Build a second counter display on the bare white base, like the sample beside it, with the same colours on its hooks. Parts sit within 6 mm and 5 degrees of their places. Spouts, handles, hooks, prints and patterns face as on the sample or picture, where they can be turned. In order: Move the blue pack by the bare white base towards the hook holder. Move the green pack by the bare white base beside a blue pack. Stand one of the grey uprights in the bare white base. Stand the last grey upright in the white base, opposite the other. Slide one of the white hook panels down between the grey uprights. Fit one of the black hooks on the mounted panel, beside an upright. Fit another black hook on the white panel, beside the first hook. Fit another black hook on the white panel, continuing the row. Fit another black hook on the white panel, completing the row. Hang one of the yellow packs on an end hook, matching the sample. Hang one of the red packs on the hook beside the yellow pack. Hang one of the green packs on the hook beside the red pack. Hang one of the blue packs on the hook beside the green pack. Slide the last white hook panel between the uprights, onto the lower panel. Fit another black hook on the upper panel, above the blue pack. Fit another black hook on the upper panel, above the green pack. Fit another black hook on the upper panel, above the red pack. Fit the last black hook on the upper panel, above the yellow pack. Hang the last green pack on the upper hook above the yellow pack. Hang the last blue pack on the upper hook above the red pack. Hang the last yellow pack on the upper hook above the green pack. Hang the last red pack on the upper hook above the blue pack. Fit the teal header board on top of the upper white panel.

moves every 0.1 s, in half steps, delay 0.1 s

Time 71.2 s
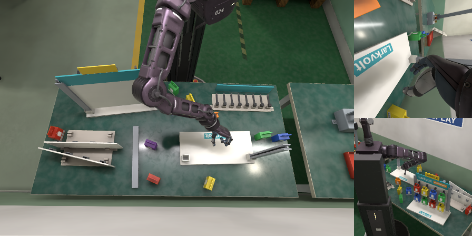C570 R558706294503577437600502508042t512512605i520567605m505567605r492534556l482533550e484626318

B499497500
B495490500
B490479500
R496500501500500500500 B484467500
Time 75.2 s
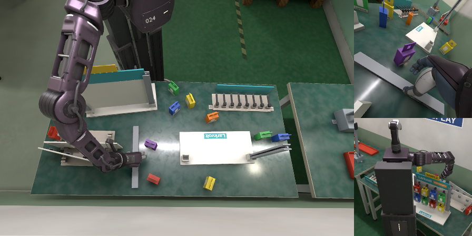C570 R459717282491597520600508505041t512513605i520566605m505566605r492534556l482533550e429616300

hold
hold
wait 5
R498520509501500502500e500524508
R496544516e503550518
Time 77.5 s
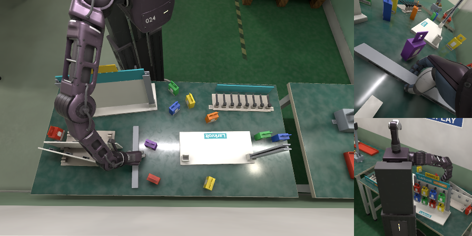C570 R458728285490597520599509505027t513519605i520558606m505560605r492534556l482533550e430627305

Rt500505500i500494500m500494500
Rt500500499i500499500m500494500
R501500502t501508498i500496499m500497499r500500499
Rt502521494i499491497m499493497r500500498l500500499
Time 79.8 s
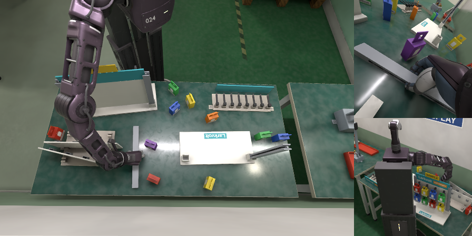C570 R458728285490597520599509506020t513522604i520555606m505556605r491534550l483532546e429626304

R496432518479500499500
R495434528468500496500
R495438536462498496500
R496440538459498494500
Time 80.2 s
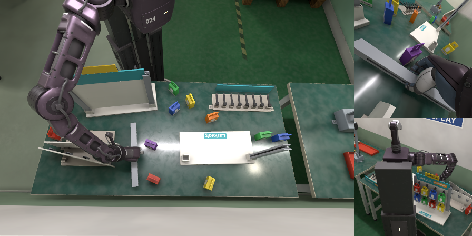C570 R457716288491599505599509505020t512523604i521555606m504556605r491534550l483532546e413611305

R498444540457498495500
R496446538460498496500
R496446538460500496500
R495446536458500497500
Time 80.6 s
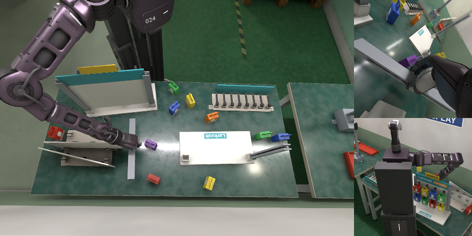C570 R456704295494596473600507503020t512523604i521555606m504556605r491534550l483532546e400604312

R495448534460498496500
R497452530464498497500
R500464523470500497500
R500474516479500497500
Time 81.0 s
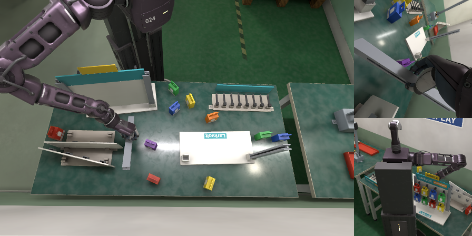C570 R455695299496588452600506502020t512523604i521555606m504556605r491534550l483532546e393602318

R501486510
R502494506496500499500
hold
hold
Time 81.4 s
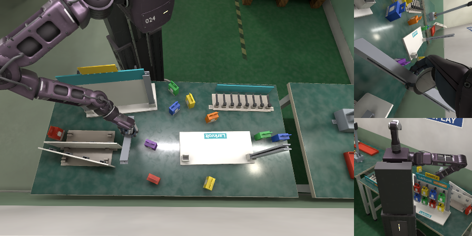C570 R455693301496584445600505501020t512523604i521555606m504556605r491534550l483532546e392602319

hold
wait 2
R502500499
hold
hold
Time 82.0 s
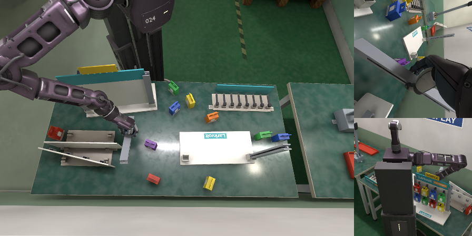C570 R455693301496584445600505501020t512523604i521555606m504556605r491534550l483532546e392602319

hold
B502503500
B507509500
B514519500
B522530500
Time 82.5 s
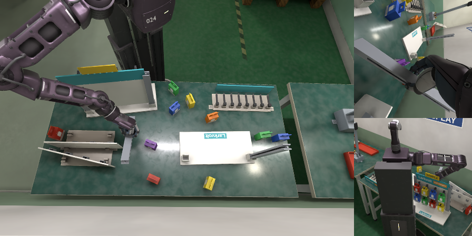C570 R458693301497584445600505501020t512523604i521555606m504556605r491534550l483532546e396602319

B529539500
B534546500
B537550500
B539553500
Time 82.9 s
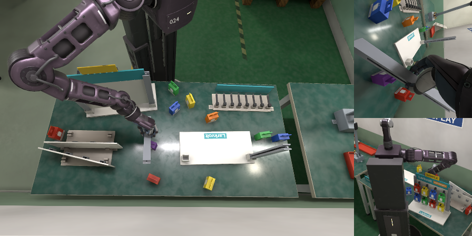C570 R482693301496584445600505502020t512523604i521555606m504556605r491534550l483532546e419602319

B540554500
B539552500
B536547500
B531541500
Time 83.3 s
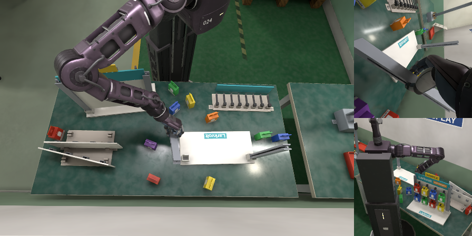C570 R510693300496584445600505501020t512523604i521555606m504556605r491534550l483532546e446602319

B525533500
B518525500
B511515500
hold
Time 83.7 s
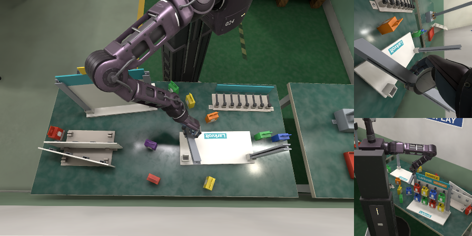C570 R523693300496584445600506501020t512523604i521555606m504556605r491534550l483532546e460602319

hold
hold
hold
hold
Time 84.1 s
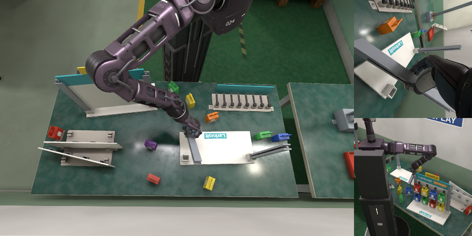C570 R522693300497584445600505501020t512523604i521555606m504556605r491534550l483532546e460602319

hold
hold
hold
R496478491491500498500
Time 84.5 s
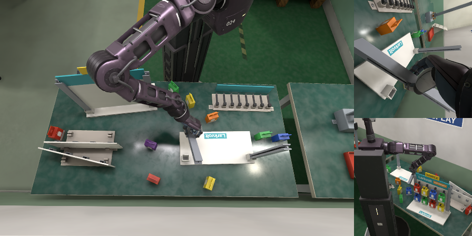C570 R523693300496584445600505501020t512523604i521555606m504556605r491534550l483532546e460602318

R491456482483500498500
R487434474477500498500
R489426474472498497500
R492422475472498495500
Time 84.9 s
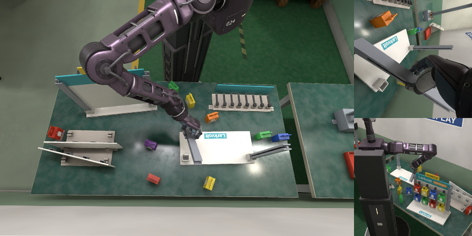C570 R520680295498574432600503502020t512523604i521555606m504556605r491534550l483532546e455596324

R494420479472498495500
R497418480472498497500
R502422483472498497500
R503430481468500496500
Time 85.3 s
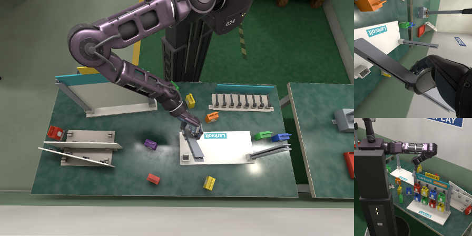C570 R520666291501562421600502502020t512523604i521555606m504556605r491534550l483532546e450589331

R503446481466500495500
R501476479462500496500
R498508478462498496500
R498542478461498494500
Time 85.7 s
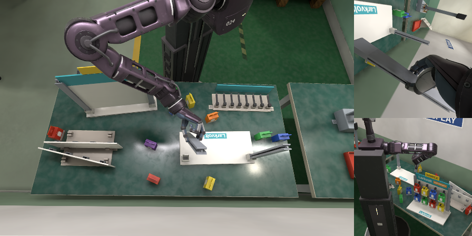C570 R519659286503540409600499502020t512523604i521555606m504556605r491534550l483532546e450591330

R499562480461498494500
R502576483462498496500
R500582485466498496500
R501570489474500496500e550580470
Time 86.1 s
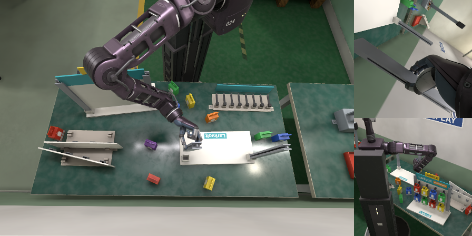C570 R519673282506516401600496505020t512523604i521555606m504556605r491534550l483532546e462605317

R500554492483500498500e531564492
R499528496490502501500
R500510500496500501500
hold
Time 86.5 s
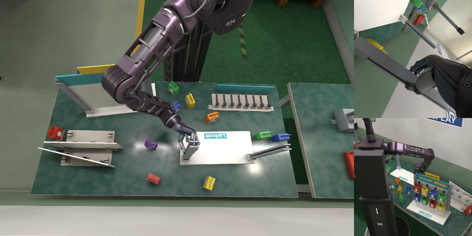C570 R519680281506507400600495506020t512523604i521555606m504556605r491534550l483532546e466614316

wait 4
R501498502
hold
hold
hold
